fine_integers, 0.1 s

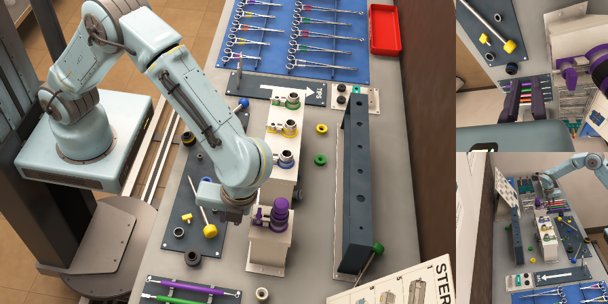R 526 -254 134, -7 0 -100, 100 1 -7, 18. Base. Camera 605 -710 917, -12 62 -77, 98 20 0
52621,-25370,13440,-21791,-21924,734,1758,0,0,0

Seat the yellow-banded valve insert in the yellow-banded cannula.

56106,-29277,14842,-24413,-19202,189,3858,-2,11,0
